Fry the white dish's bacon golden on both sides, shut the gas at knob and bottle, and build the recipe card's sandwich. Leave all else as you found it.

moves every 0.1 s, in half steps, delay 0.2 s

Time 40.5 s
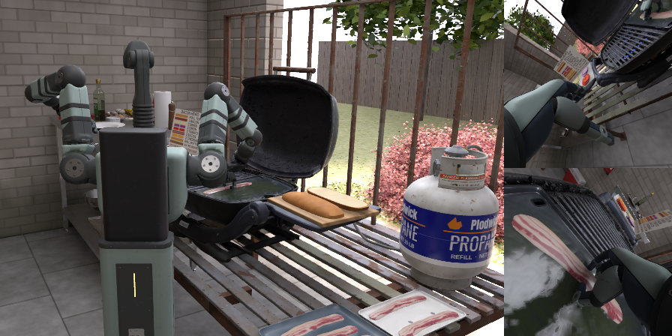C514 R479636719500600499435501576017t513518591i514559591m505538554r491536548e470537675 L336583715511598514440518422080t513510603i518411604m503411605r489410602e352524644

hold
hold
R502500498
hold
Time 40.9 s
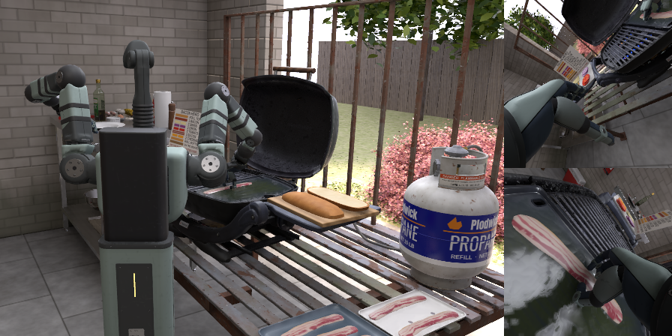C514 R479636719500600499435500576017t513518591i514559591m505538554r491536548e470537675 L336583715511598514440518422080t513510603i518411604m503411605r489410602e352523644

hold
R500500498
hold
hold
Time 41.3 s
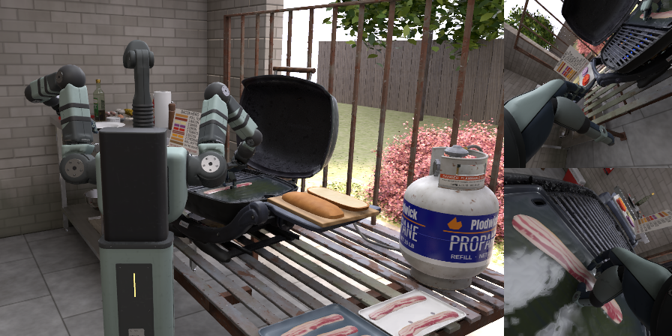C514 R479636719500600500435500576017t513518591i514559591m505538554r491536548e470537675 L336583715511598514440518422080t513510603i518411604m503411605r489410602e353523644

Rt501502499i500497499
Rt500501500i500499500
Rt500499500i500501500
hold
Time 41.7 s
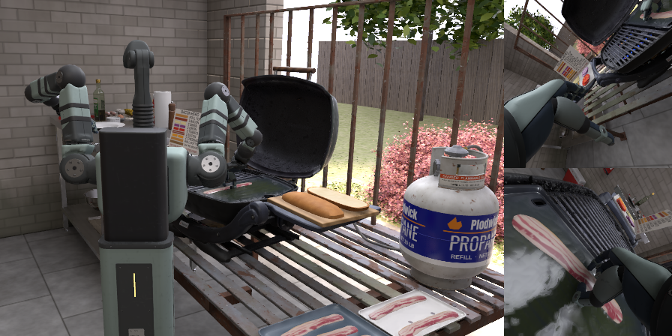C514 R479636719500600499435500576017t513518591i514559591m505538554r491536548e470537675 L336583715511598514440518422080t513510603i518411604m503411605r489410602e352523644

Rt500498500i500502500
Rt500498500
Rt499495500i499505500
Rt499493500i499510500m500499503r500499503
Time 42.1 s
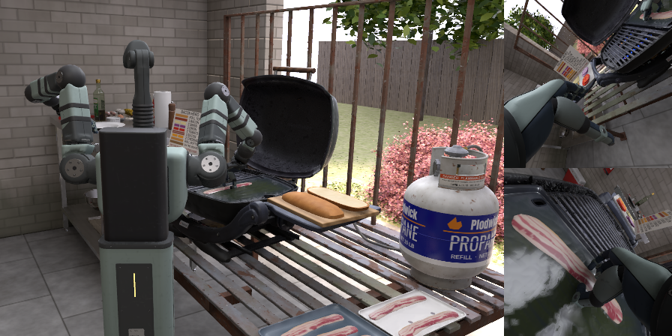C514 R479636719500600500435500576020t513517591i514560591m505538554r491536548e470537675 L336583715511598514440518422080t513510603i518411604m503411605r489410602e352523644

Rt499493500i498512500m500500505r500498505
R502502500t500496500i498511500m500500505r500498506
Ri499503500m500500505
Ri500499500r500500503
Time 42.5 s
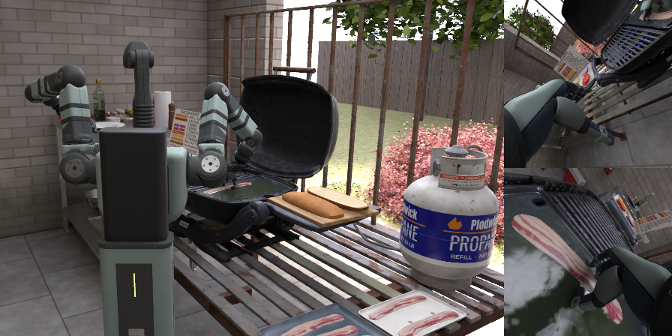C514 R479636719500600500435500576032t512510591i513571591m505537559r492534552e470537675 L336583715511598514440518422080t513510603i518411604m503411605r489410602e352524644

Ri500497500
Ri500497500
R500500498t500499500m500500501
Rt501499500
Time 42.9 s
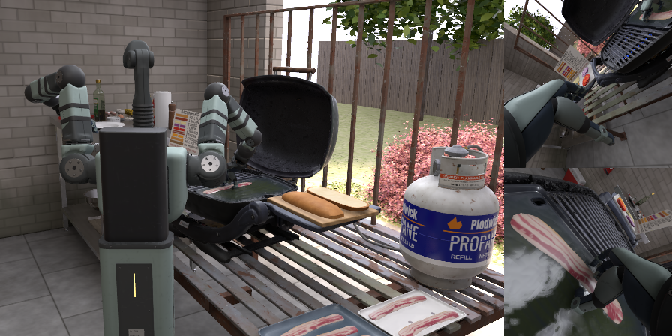C514 R479636719500600499435500576031t512510591i513570591m505537562r492534555e470537675 L336583715511598514440518422080t513510603i518411604m503411605r489410602e352523644

hold
R502492498t501499500
R502474498
R500454498
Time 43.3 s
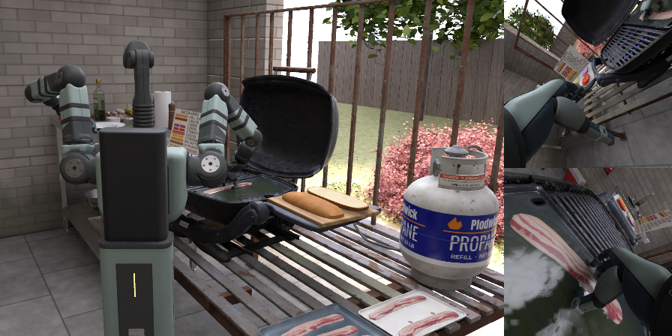C514 R479635719500600499435501576031t513509591i513569591m505537562r492534555e470537675 L336583715511598514440518422080t513510603i518411604m503411605r489410602e352524644

R500436498
R507426495502498500500
R525420492500492500500
R546430486500484500500
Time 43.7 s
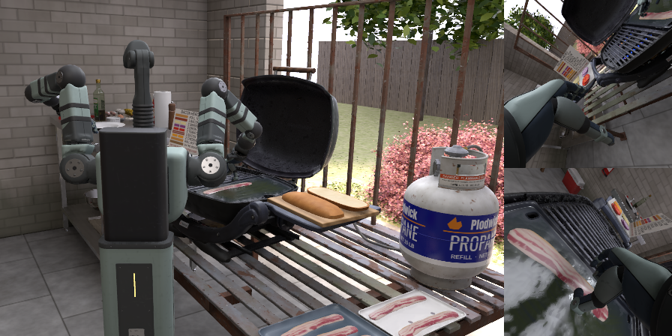C514 R480621719500600500434500575032t513509591i513569591m505537562r492534555e468531667 L336583715511598514440518422080t513510603i518411604m503411605r489410602e352523644

R575456477500476500500
R593478472500468502500
R601488471500466502500
R600490469500466500500
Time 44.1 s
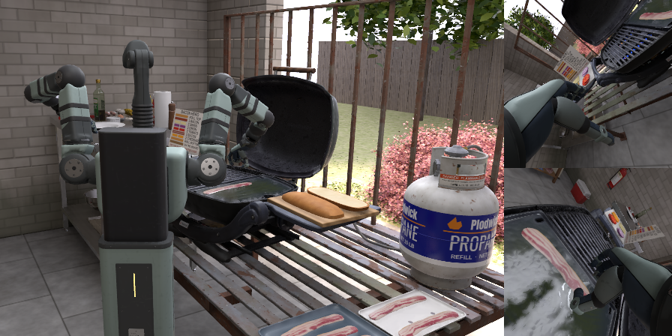C514 R497612714499600500420499560032t513509591i513569591m505537562r492534555e481529662 L336583715511598514440518422080t513510603i518411604m503411605r489410602e352524644

R596488468500466500500e599528483
R584488472500470500500e593532476
R565492479500478500500e573530476
R542494487500486498500e549522480
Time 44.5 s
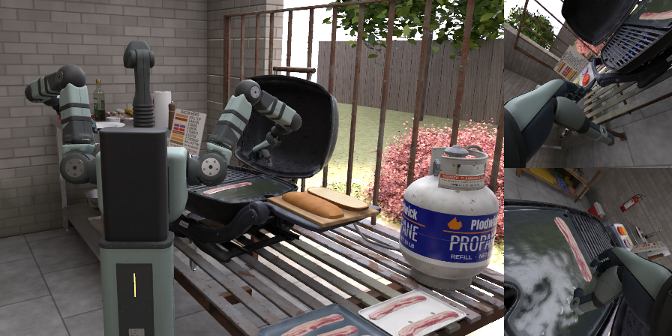C514 R515610709499600501409499542032t513509591i513569591m505537562r492534555e503535658 L337583715511598514440518422080t513510603i518411604m503411605r489410602e352523644

R517496493
hold
R498498498500500500500
R498498498
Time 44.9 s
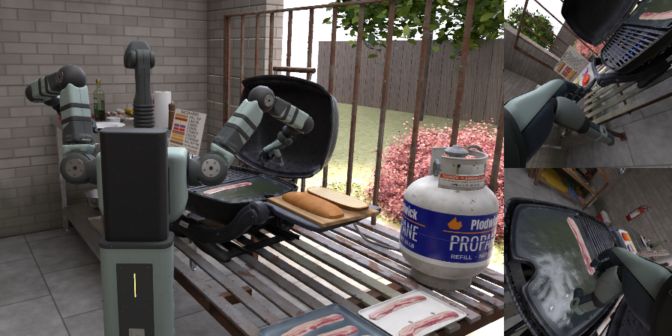C514 R521609707500600500407500536032t513509591i513569591m505537562r492534555e509537655 L337583715511598514440517422080t513510603i518411604m503411605r489410602e352524644

hold
hold
hold
R495498497
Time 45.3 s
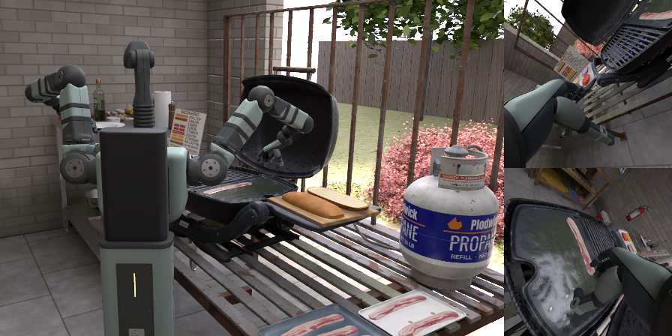C514 R521609707499600500407499536032t513509591i513569591m505537562r492534555e509538655 L337583715511598514440517422080t513510603i518411604m503411605r489410602e352524644

hold
hold
hold
B500499498
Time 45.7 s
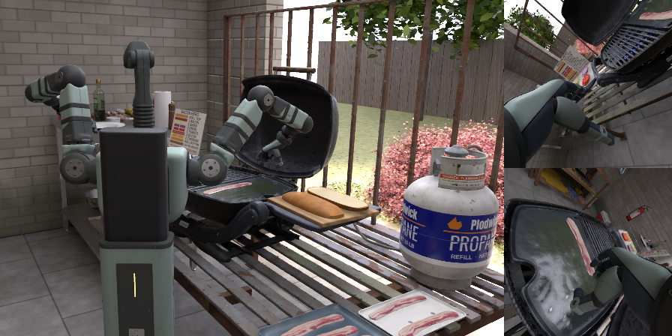C514 R520609707499600500407499536032t513509591i513569591m505537562r492534555e509537655 L337583715511598514440518422080t513510603i518411604m503411605r489410602e352524644

B498493490
B494483478
B490472465
B486463453
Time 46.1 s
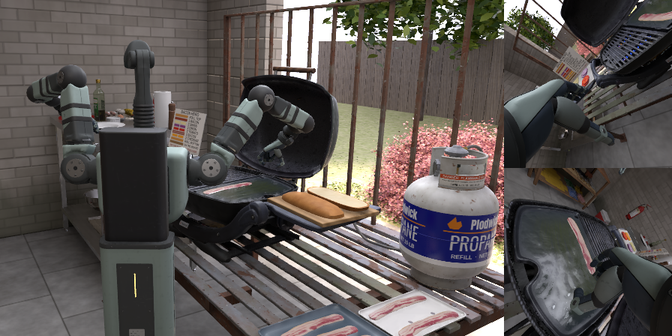C514 R528609701500600500408500540032t513509591i513569591m505537562r492534555e513537651 L345584717512598513437518425080t513510603i518411604m503411605r489410602e357524645

B483456443
B480450435
B479446430
B478444426
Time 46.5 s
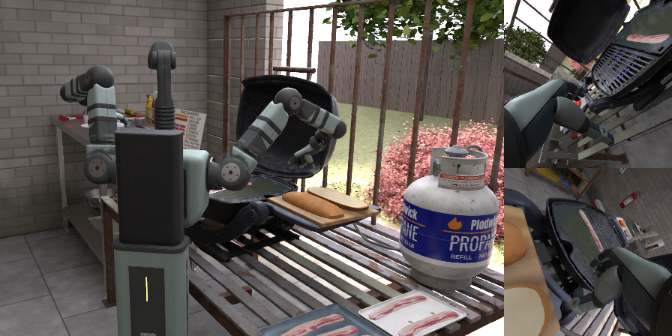C514 R559609677500600500416499554032t513509591i513569591m505537562r492534555e538537627 L381583720513598512426517435080t513510603i518411604m503411605r489410602e383523648

B477443424
B477444426
B478446430
B480451435
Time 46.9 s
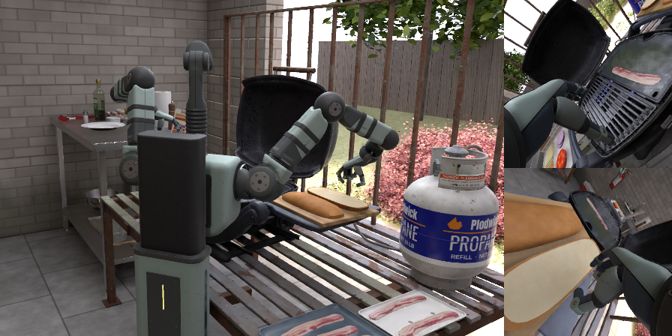C514 R596610633500600501430499571032t513509591i513569591m505537562r492534555e564537590 L432583715515598508413517454080t513510603i518411604m503411605r489410602e417523645

B483457443
B487465454
B490473465
B494483477
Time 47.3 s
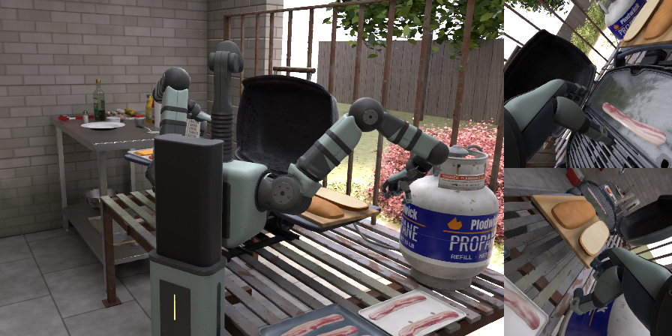C514 R617609593500600501443499582032t513509591i513569591m505537562r492534555e578537557 L470583703516598506406517469080t513510603i518411604m503411605r489410602e443524637

B498492490
hold
hold
hold
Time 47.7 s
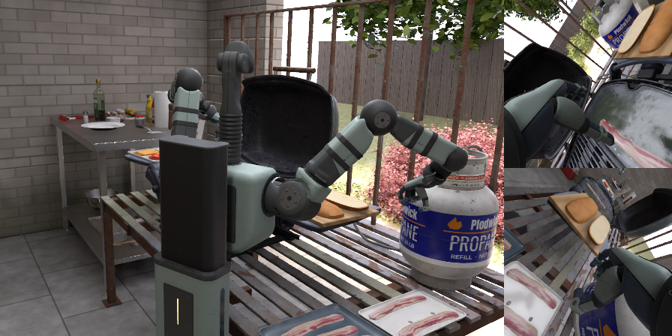C514 R621609584500600501447499585032t513509591i513569591m505537562r492534555e580537549 L479583700517598505405517473080t513510603i518411604m503411605r489410602e449524635

hold
hold
hold
hold
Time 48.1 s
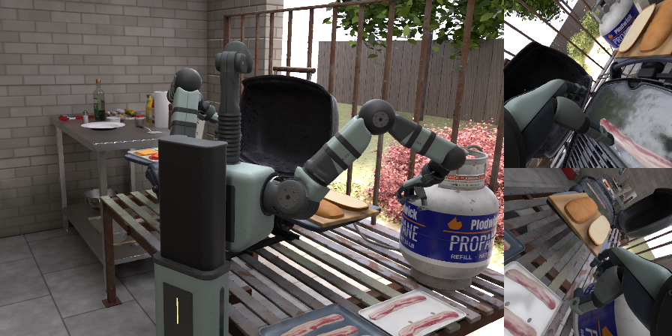C514 R621609584500600501447499585032t513509591i513569591m505537562r492534555e580537549 L479583700517598505405517473080t513510603i518411604m503411605r489410602e449524634

hold
R496524501
R496554503
R499580504
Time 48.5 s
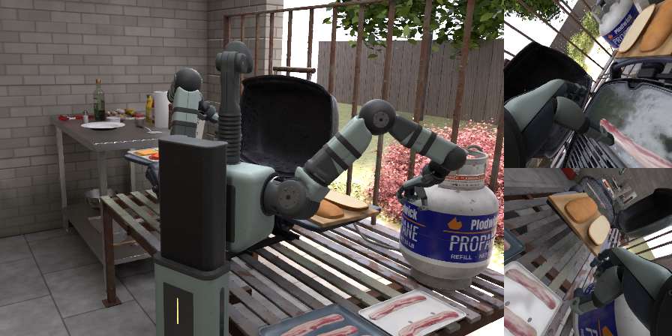C514 R621611584500600501447499585032t513509591i513569591m505537562r492534555e581538550 L478583700517598505405518473080t513510603i518411604m503411605r489410602e449524634

R497598507500498500500
R495606507
R495608507
R495608507
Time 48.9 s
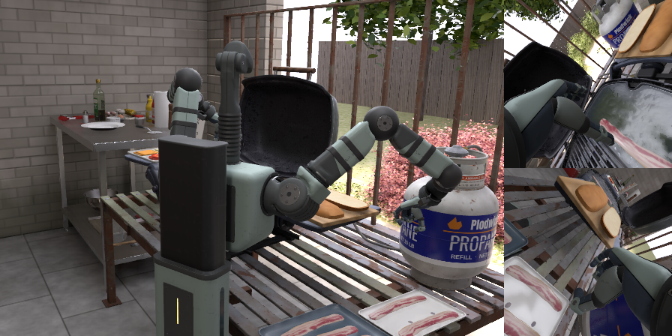C514 R620632586500600501446499584032t513509591i513569591m505537562r492534555e588545559 L479583700517598505405517473080t513510603i518411604m503411605r489410602e449524634

R497606507500498498500
R497606507
R495606507
R495604507500500500500
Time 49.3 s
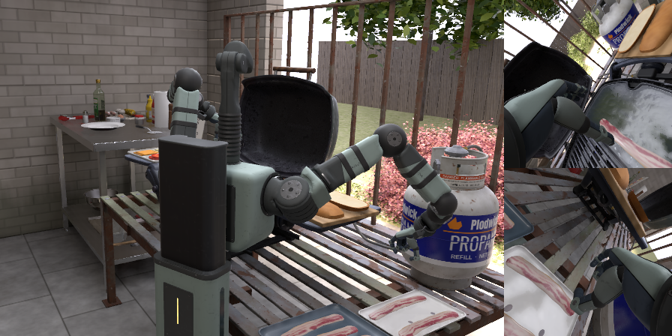C514 R620656587500600500445500584032t513509591i513569591m505537562r492534555e596559566 L479583700517598505405518473080t513510603i518411604m503411605r489410602e449524634

R497598505500498500500
R497580505
R496556503
R496528503
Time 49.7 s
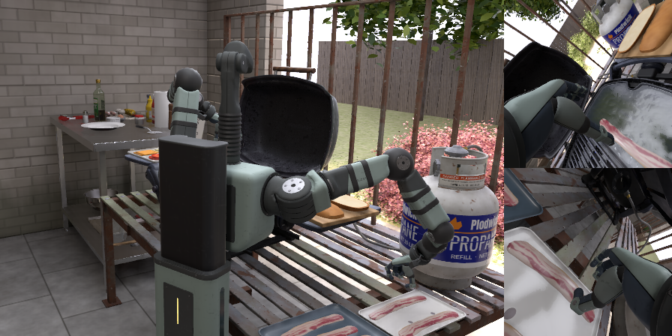C514 R620677589500600500445500583032t513509591i513569591m505537562r492534555e602575567 L479583700517598505405517473080t513510603i518411604m503411605r489410602e449524634

hold
hold
hold
hold
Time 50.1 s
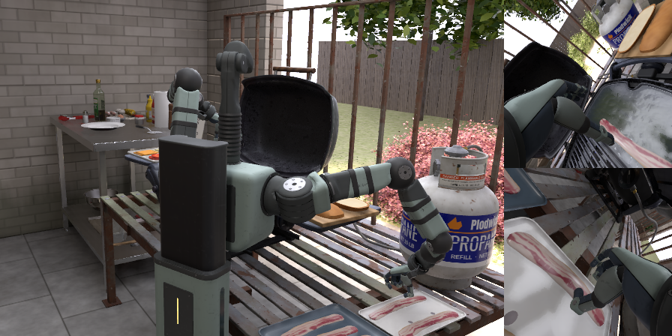C514 R619681589500600500445500583032t513509591i513569591m505537562r492534555e603578568 L479583700517598505405518473080t513510603i518411604m503411605r489410602e449523634

hold
hold
hold
R483504485
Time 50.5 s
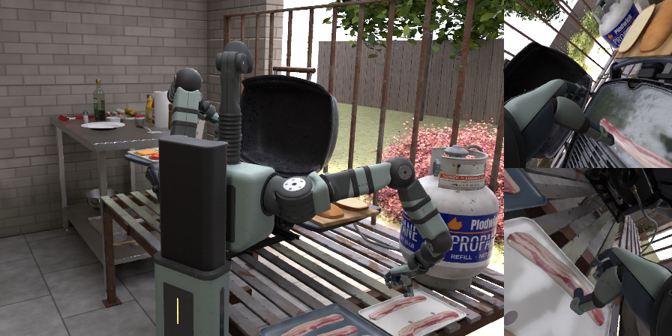C514 R619681589500600500445500583032t513509591i513569591m505537562r492534555e603578568 L479583700517598505405517473080t513510603i518411604m503411605r489410602e449523634

R464510468
R445516452
R436522444
R440526447
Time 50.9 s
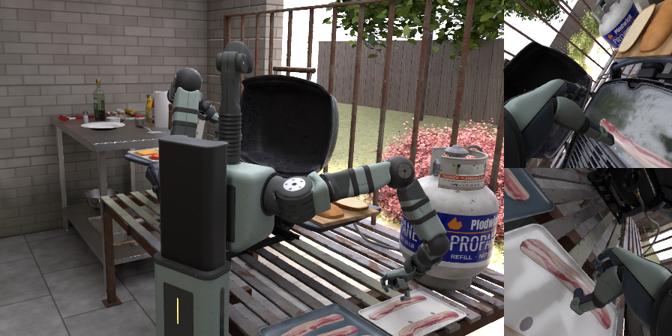C514 R613683583500600500445500583032t513509591i513569591m505537562r492534555e603577568 L479583700517598505405517473080t513510603i518411604m503411605r489410602e449523634

R454526457
R473528474
R490526491
R498514498
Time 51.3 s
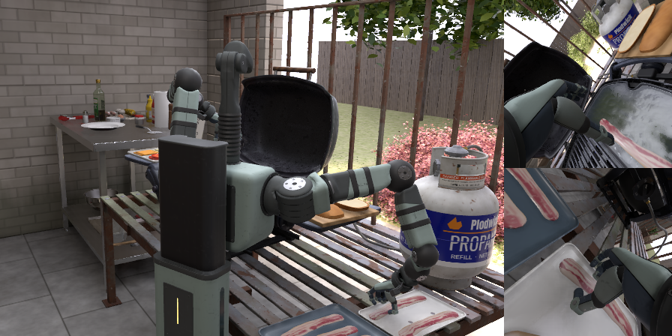C514 R603689574500600500445500583032t513509591i513569591m505537562r492534555e604581567 L479583700517598505405518473080t513510603i518411604m503411605r489410602e449524634

hold
R498498500
hold
hold
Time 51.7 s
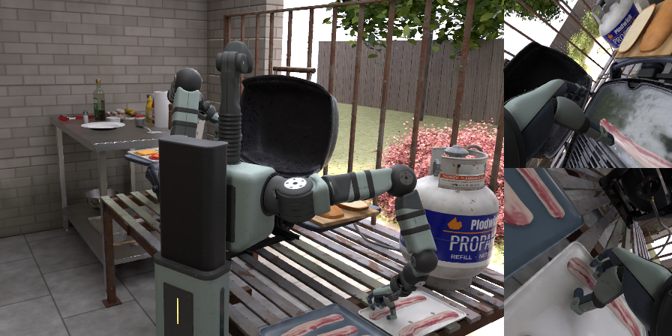C514 R603691574500600500445500583032t513509591i513569591m505537562r492534555e604583567 L479583700517598505405517473080t513510603i518411604m503411605r489410602e449524634

R500502500
R498506500
R498508498
R498508498
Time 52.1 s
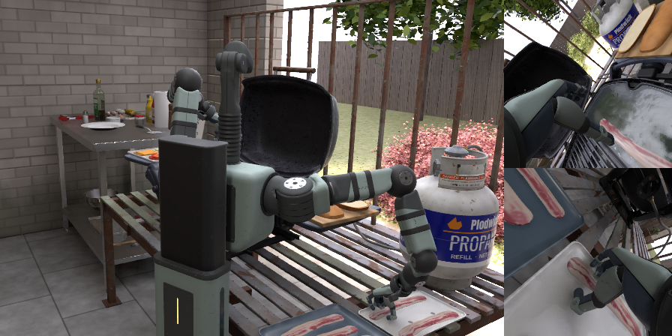C514 R603692574500600500445500583032t513509591i513569591m505537562r492534555e604584567 L479583700517598505405517473080t513510603i518411604m503411605r489410602e449524634

R498498498t499500500
Ri500501500
R500500500
hold
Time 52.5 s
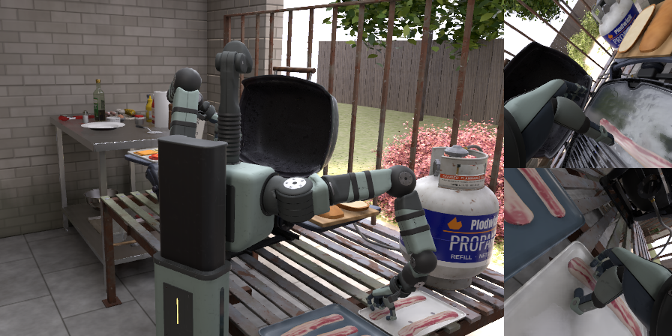C514 R603692574500600500445500583032t512509591i513569591m505537562r492534555e604584567 L479583700517598505405517473080t513510603i518411604m503411605r489410602e449524634

hold
hold
Rt501500500
hold
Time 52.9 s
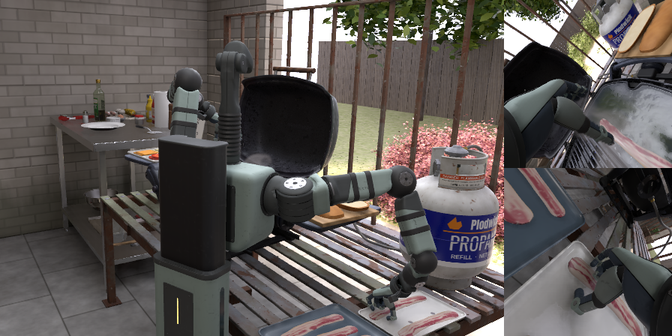C514 R603692574500600500445500583032t512509591i513570591m505537562r492534555e604584567 L479583700517598505405517473080t513510603i518411604m503411605r489410602e449524634

R500500500
R507500503
R511500506
R512500508t500501500
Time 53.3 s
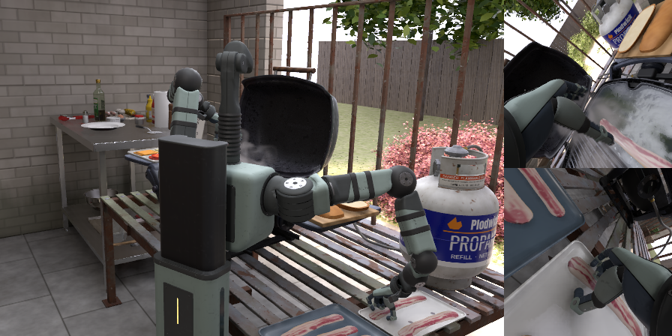C514 R603692575500600500445500583032t513509591i513570591m505537562r492534555e604584567 L478583700517598505405518473080t513510603i518411604m503411605r489410602e449524634

R513500508
R513500508i500499500
R513500508t499500500
R512500508i500499501
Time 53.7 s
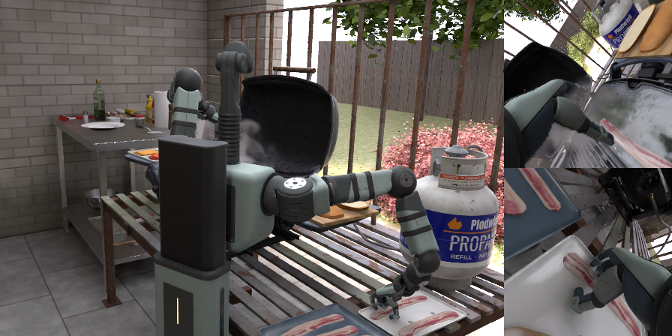C514 R607692577500600500445500583031t513510591i513570591m505537562r492534555e604584566 L479583700517598505405518473080t513510603i518411604m503411605r489410602e449524634

R512500508
R512500508t499499500
R513502508
R513500506
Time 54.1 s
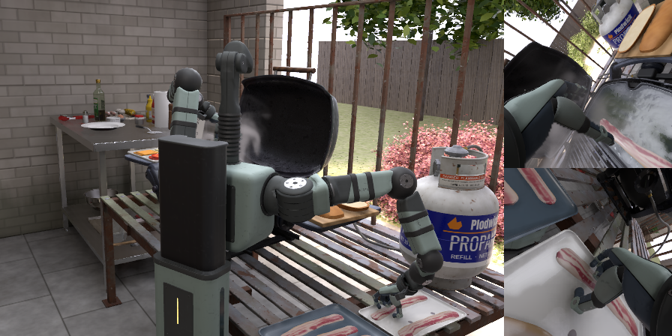C514 R609692578500600500445500583031t513510591i513569592m505537562r492534555e605585566 L479583700517598505405518473080t513510603i518411604m503411605r489410602e449524634

R513500506
R512500508i499501500
R513500508
R513502508
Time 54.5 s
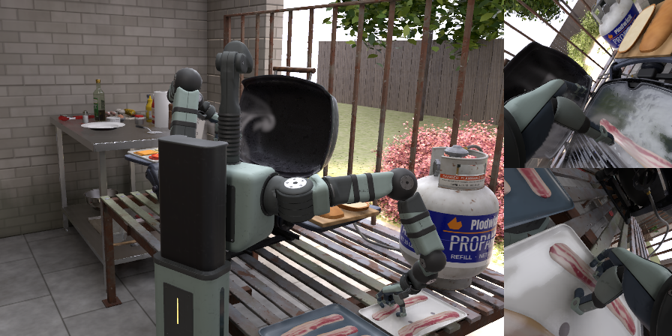C514 R613692580500600500445500583031t512509591i513569592m505537562r492534555e605585566 L479583700517598505405518473080t513510603i518411604m503411605r489410602e449524634

R512500508t501500500
R512500508
R513500508
R513500506
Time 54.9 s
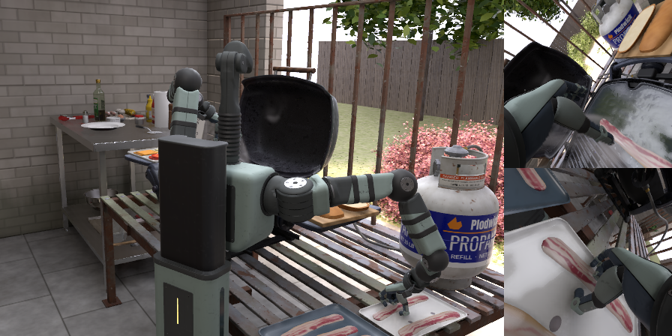C514 R616692582500600500445500583032t513509591i513570591m505537562r492534555e605586565 L479583700517598505405518473080t513510603i518411604m503411605r489410602e449524634

R511500506
R512500508
R513500508t499500500
R513500508
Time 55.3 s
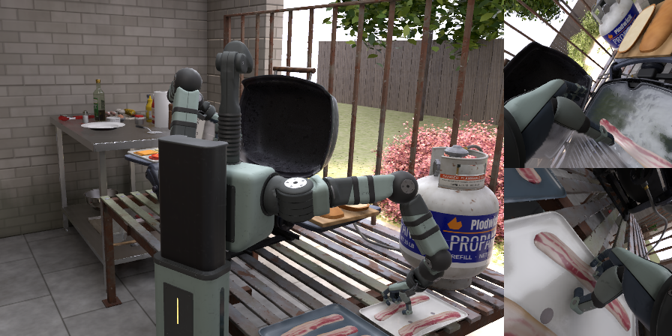C514 R618692584500600500445500583032t513509591i513570591m505537562r492534555e605587565 L478583700517598505405518473080t513510603i518411604m503411605r489410602e449524634

R512500508
R512500508
R509500507
hold
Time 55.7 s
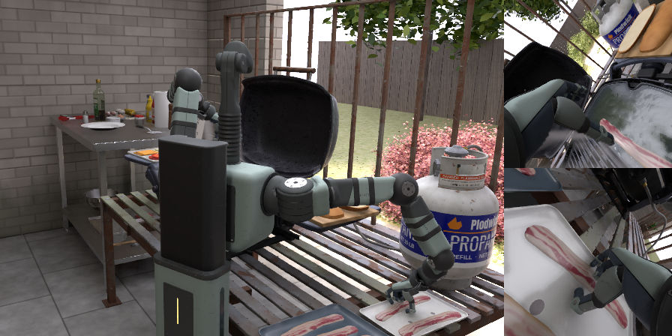C514 R622692586500600500445500583031t513509591i513570591m505537562r492534555e605589564 L479583700517598505405518473080t513510603i518411604m503411605r489410602e449524634

hold
hold
Rt500503500i500497500
Rt501505500i501495500
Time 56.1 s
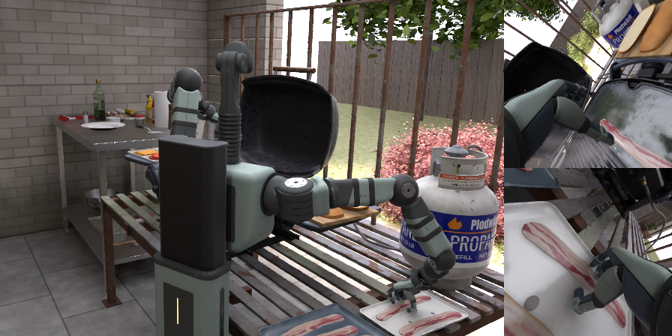C514 R622692586500600500445500583031t513509591i513570591m505537562r492534555e605589564 L479583700517598505405518473080t513510603i518411604m503411605r489410602e449524634

hold
Rt501505500i501495500
Ri500495500
Rt500502500i500495500
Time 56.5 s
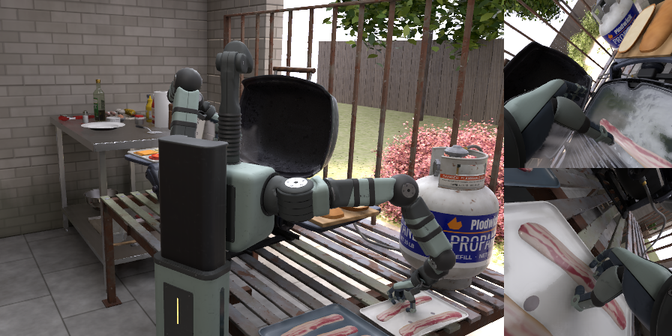C514 R622692586500600500445500583024t514514591i514565591m505537562r492534555e605589564 L479583700517598505405517473080t513510603i518411604m503411605r489410602e449524634

Rt500500499i500498500m500500499
R500502500t500502499i501497499m500500497r500500498
Rt500503499
Rt500505499i500497499m500500497r500500497
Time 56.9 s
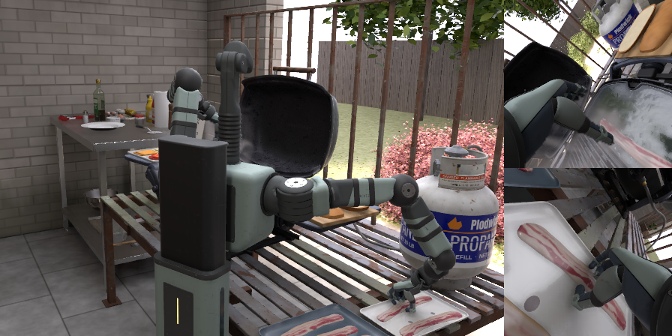C514 R622692586500600500445500583024t513514590i514563591m505537562r492534555e605589564 L479583700517598505405518473080t513510603i518411604m503411605r489410602e449523634

R498500498i500496500m500500497
Rr500500498
Rm500500497r500500498
R498494500
